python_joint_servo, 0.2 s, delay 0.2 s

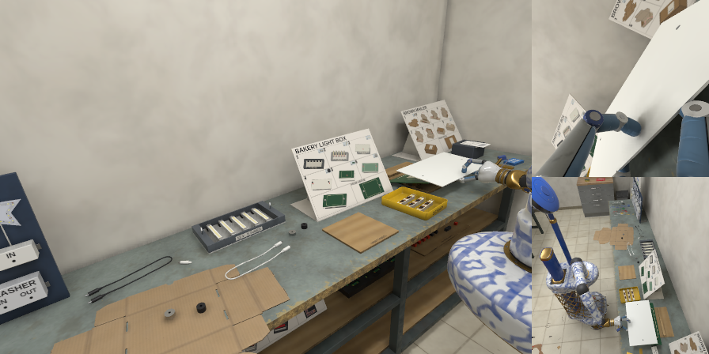R joints 75 76 13 72 101 71 28, 520 -499 99, 100 -1 2, 2 0 -100, 76, tips 0 20 118, 48 35 146, -47 35 147. Torso joints 586. Base. Camera -112 771 594, 82 -44 -36, -50 -86 -10
arm.servo_j([1.308, 1.325, 0.221, 1.265, 1.757, 1.242, 0.492])
arm.gripper.move(0.076)
arm.move_thumb(0.000, 0.020, 0.118)
arm.move_index(0.048, 0.035, 0.146)
arm.move_middle(-0.047, 0.035, 0.147)
torso.move(0.586)
base.move(0.000, 0.000, 0.000)

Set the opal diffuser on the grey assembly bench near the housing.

arm.servo_j([1.333, 1.300, 0.219, 1.304, 1.749, 1.264, 0.492])
arm.gripper.move(0.061)
arm.move_thumb(0.000, 0.036, 0.076)
arm.move_index(0.038, 0.003, 0.144)
arm.move_middle(-0.037, 0.004, 0.145)
